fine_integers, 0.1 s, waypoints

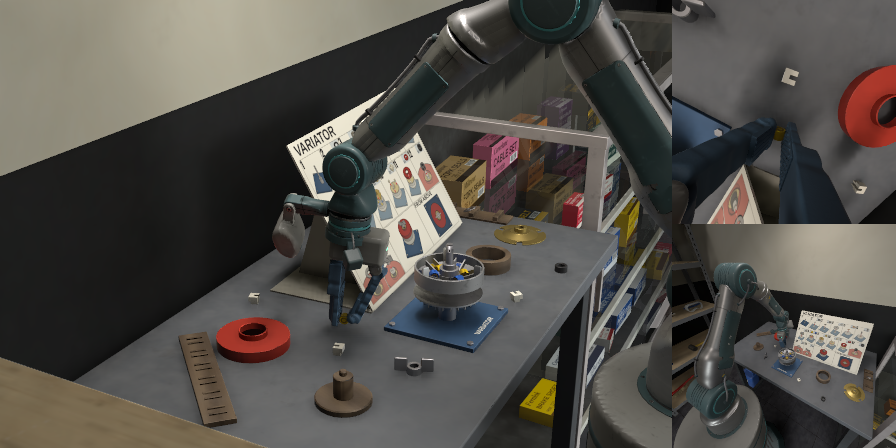R 529 195 30, 8 6 -100, 83 56 10, 11. Base. Camera -420 1112 719, 67 -64 -38, -70 -72 -1
52851,19513,2983,14548,27312,1355,1149,0,0,0

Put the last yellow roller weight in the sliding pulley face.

52291,18935,6195,14553,27327,1358,807,-5,16,0
